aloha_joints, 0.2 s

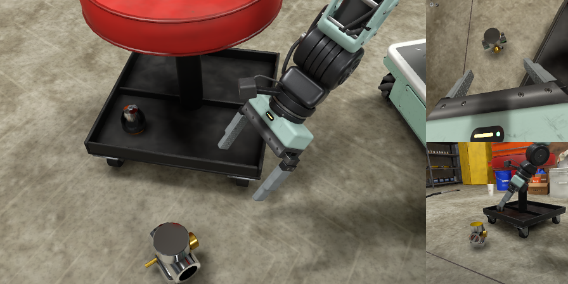R joints -28 45 -14 118 -17 -20 25, 761 34 224, 57 14 -81, 24 -97 0, 110. Torso joints 49. Camera 887 430 775, -12 -64 -76, -98 22 -2
[-0.489, 0.788, -0.245, 2.067, -0.294, -0.345, 0.440, 1.00, 0.049]

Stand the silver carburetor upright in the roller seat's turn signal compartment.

[-0.509, 0.904, -0.298, 2.037, -0.246, -0.615, 0.381, 1.00, 0.049]
